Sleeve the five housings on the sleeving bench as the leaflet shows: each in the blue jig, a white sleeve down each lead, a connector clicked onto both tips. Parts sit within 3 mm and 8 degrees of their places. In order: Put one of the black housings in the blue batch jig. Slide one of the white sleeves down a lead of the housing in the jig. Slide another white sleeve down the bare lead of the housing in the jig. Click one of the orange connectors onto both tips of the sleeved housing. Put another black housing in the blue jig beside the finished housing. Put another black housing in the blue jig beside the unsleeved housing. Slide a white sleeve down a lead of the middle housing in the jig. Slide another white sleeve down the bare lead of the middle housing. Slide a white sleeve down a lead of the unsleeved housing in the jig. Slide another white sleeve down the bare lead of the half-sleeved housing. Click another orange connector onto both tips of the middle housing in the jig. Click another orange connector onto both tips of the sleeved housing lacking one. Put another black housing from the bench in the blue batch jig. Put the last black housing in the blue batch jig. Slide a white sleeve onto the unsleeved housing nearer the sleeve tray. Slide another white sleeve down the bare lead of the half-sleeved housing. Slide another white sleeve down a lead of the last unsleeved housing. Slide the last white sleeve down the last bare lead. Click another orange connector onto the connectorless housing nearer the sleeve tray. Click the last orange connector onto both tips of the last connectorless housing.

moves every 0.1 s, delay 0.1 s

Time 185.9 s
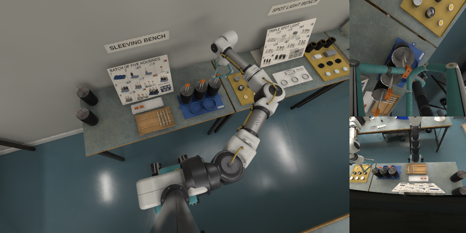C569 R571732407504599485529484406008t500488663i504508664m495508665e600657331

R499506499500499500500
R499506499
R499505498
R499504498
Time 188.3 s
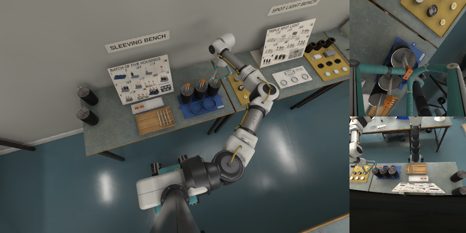C569 R571738409506598482530481406008t500489661i504509663m495509663e597660335

R500500497t500509498i492491495m508491494
R500500497t500499503i503497500m497497500
Rt500491505i511502503m489502503
Rt500491505i513503504m488502504
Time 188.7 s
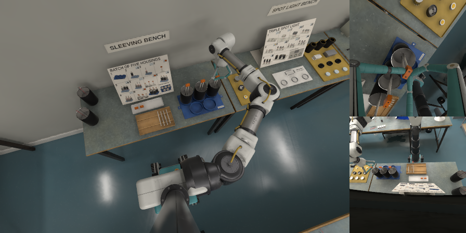C569 R571737408506598481530480407010t500487663i505509663m494509664e597659334

R499501498t500492504i513502504m488501504
Rt500498502i505500502m496500502
Rt500501500i501499500m499500500
Rt500501499m501500499
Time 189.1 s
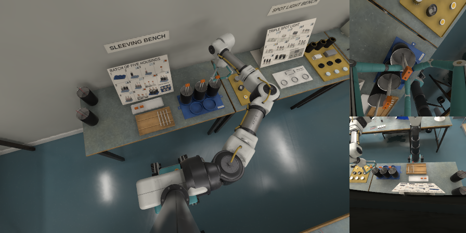C569 R571738407506598480530480407030t500479668i519511668m481510668e596659334

hold
Ri499499500m501500500
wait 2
R499495499
R499491500
R498481500
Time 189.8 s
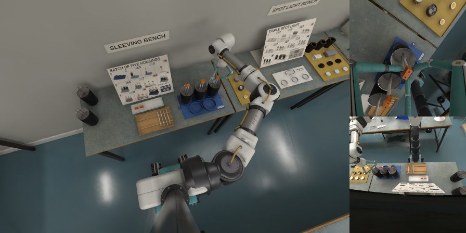C569 R571738407506598480530480407028t500480667i517510667m483510668e596659334

R497473498t500497500i503502500m497501500
R494463491t500492500i508505500m492504500
R490459482t500487511i512507511m488507511e511484493
R487461472t500484526i514508526m486508526
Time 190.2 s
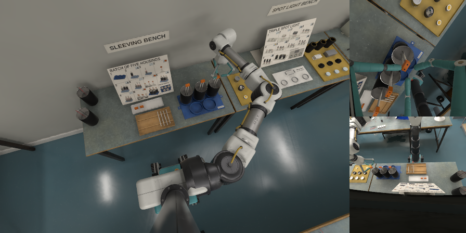C569 R570729406506598481530480407040t500473668i523513668m477513668e597657333

R485466467t500483528i513507528m487508528
R486476470t500489517i508505516m492505516
R489484477t500485506i513507506m487507506
R494491486t500484502i515509502m485509502
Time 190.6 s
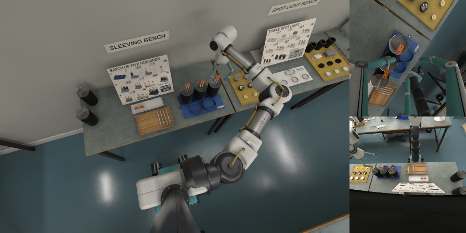C569 R565718397506598481530480407080t500453699i540523698m460523698e603652329

Rt500485500i514508501m486508501
Rt500492500
Ri503502500
hold
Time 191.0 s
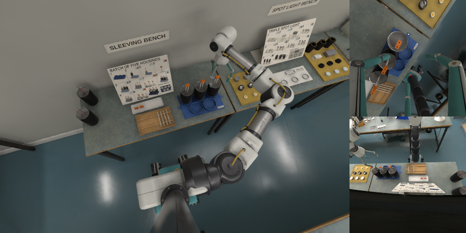C569 R564717395506598481530480407115t500436699i555532699m445532699e605652328

hold
B501503502
B502511510
B504522520
B506533531
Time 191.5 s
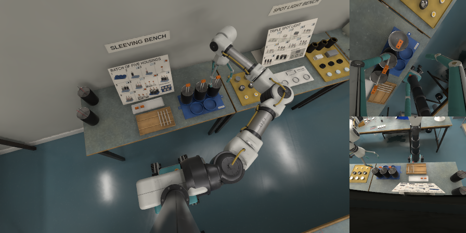C569 R563717395505598480530480407116t500435699i556532699m445532699e602652328

R491496498 B508544541
B509553549
B510560556
B511564560
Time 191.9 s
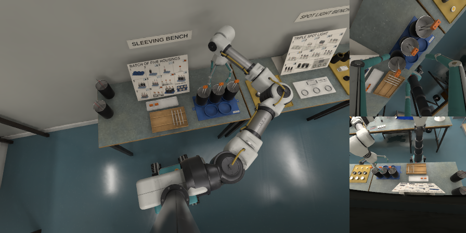C569 R560717394506598480530480407116t500435699i556532699m445532699e599651327

B511566563
B511566564
B510565563
B510561559
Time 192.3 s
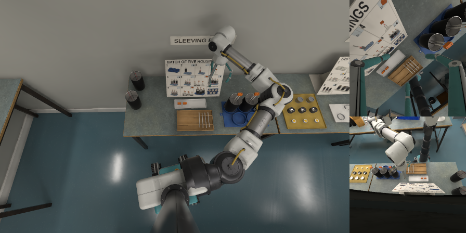C569 R562717394506598480530479407116t500435699i556532699m445532699e603651328

B509556554
B508548546
B507540537
B506529528
